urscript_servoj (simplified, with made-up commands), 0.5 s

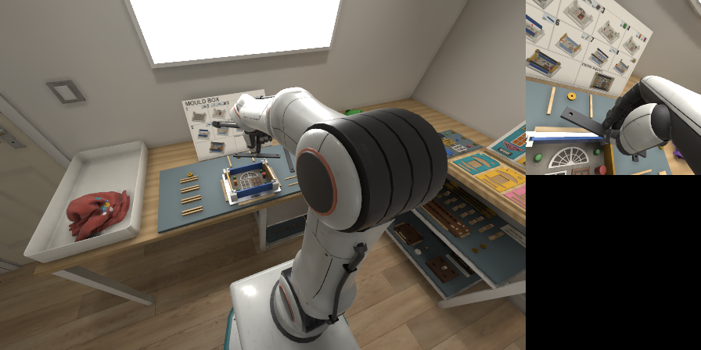R joints -1 0 115 -44 42 40, 616 -48 146, -1 -3 -100, 88 -48 1, 0, tips 21 56 176, 33 74 177, 10 80 178, -15 61 79, -31 59 72. Torso joints 403. Base. Camera 16 130 669, 64 -23 -74, -34 -94 0
servoj([-0.0125, 0.0080, 2.0037, -0.7666, 0.7351, 0.7012])
rq_move(255)
set_thumb([0.021, 0.056, 0.176])
set_index([0.033, 0.074, 0.177])
set_middle([0.010, 0.080, 0.178])
set_ring([-0.015, 0.061, 0.079])
set_little([-0.031, 0.059, 0.072])
set_torso([0.403])
set_base([0.000, 0.000, 0.0000])

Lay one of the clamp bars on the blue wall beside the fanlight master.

servoj([0.0160, -0.0071, 2.0659, -0.2156, 0.4913, -0.0034])
set_thumb([0.023, 0.068, 0.172])
set_index([0.032, 0.071, 0.176])
set_middle([0.009, 0.074, 0.175])
set_base([0.000, 0.000, 0.0002])
